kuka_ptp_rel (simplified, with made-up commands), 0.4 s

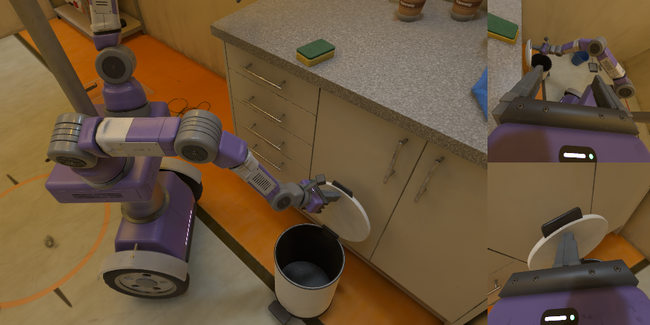R joints 3 75 -14 74 141 32 14, 706 -134 581, 81 31 -50, 36 -93 0, 0. L joints 12 -2 -4 94 39 85 107, 390 195 1079, 24 -82 -52, -84 -45 32, 94. Torso joints 20. Camera 508 -733 1439, -8 66 -75, 100 3 -8

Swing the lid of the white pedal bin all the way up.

R: PTP_REL {A1 -0.66, A2 1.83, A3 0.76, A4 -4.01, A5 -0.22, A6 -2.63, A7 1.09}
L: PTP_REL {A1 0.00, A2 0.10, A3 -0.01, A4 -0.08, A5 0.01, A6 0.01, A7 0.00}
